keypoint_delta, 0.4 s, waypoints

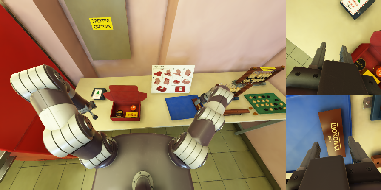R 550 795 472, -2 99 13, 99 0 14, 73. L -397 658 344, -26 88 39, 83 0 56, 38. Base. Head 0 54. Camera 853, 0 81 58, 100 0 0

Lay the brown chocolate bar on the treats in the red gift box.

R502535501500500503500499500 L500500500 B500500500
